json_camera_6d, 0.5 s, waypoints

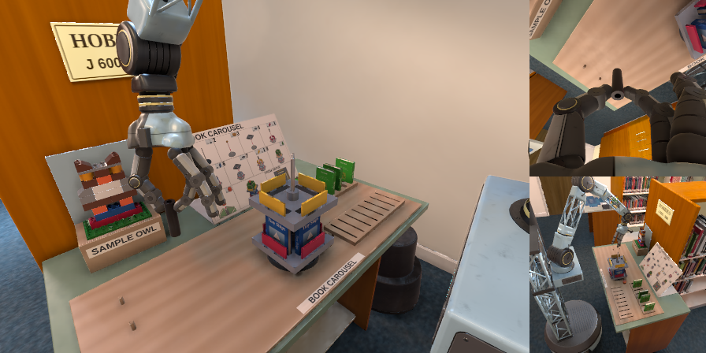R -191 51 523, 3 96 26, 100 -1 -7, 15, tips 0 -20 175, 30 95 176, 0 18 177, -30 95 176. Camera 499, -5 -90 -43
{"arm": {"position": [-0.191, 0.051, 0.523], "rotation": [0.069, -0.266, 0.961, 0.997, -0.011, -0.075], "gripper": 0.015, "thumb": [0.000, -0.020, 0.175], "index": [0.030, 0.095, 0.176], "middle": [0.000, 0.018, 0.177], "ring": [-0.030, 0.095, 0.176]}}

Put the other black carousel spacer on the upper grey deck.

{"arm": {"position": [-0.045, -0.067, 0.527], "rotation": [0.069, -0.265, 0.962, 0.997, -0.021, -0.077], "gripper": 0.000, "thumb": [0.000, -0.003, 0.168], "index": [0.030, 0.095, 0.176], "middle": [0.000, -0.008, 0.165], "ring": [-0.030, 0.095, 0.176]}}
